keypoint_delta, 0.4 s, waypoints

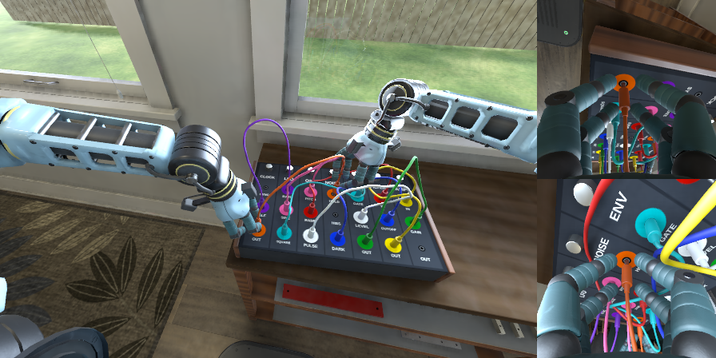R 196 421 373, -27 96 -8, 33 2 -94, 17, tips 19 -17 131, 19 16 132, -19 17 131, -19 -17 131. L -44 426 259, 27 96 10, -12 -7 99, 18, tips 19 17 131, 19 -18 131, -19 -16 133, -19 12 133. Base. Camera 539, 0 75 67, 100 0 0

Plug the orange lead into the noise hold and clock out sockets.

R497495501503502502507501493t500500500i500501499m500500500r500500500 L504489509498504486496499477t500501500i500500500m500497499r500506498 B500500500
